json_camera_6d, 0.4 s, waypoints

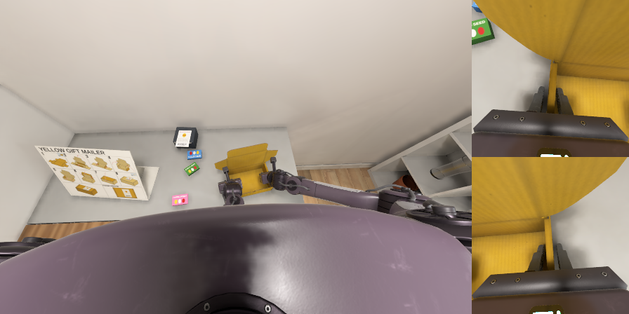R 166 93 877, -12 -4 99, 97 -20 11, 24. L -39 135 856, -12 -4 99, 97 -21 11, 24. Base. Camera 842, 0 -46 -89
{"right": {"position": [0.166, 0.093, 0.877], "rotation": [-0.198, -0.978, -0.066, 0.973, -0.204, 0.106], "gripper": 0.024}, "left": {"position": [-0.039, 0.135, 0.856], "rotation": [-0.202, -0.977, -0.065, 0.972, -0.208, 0.109], "gripper": 0.024}, "base": [0.000, 0.000, 0.000]}

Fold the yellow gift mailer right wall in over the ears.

{"right": {"position": [0.167, 0.092, 0.868], "rotation": [-0.223, -0.973, -0.062, 0.967, -0.229, 0.112], "gripper": 0.024}, "left": {"position": [-0.037, 0.130, 0.833], "rotation": [-0.202, -0.979, -0.038, 0.973, -0.205, 0.106], "gripper": 0.024}, "base": [0.000, 0.000, 0.000]}
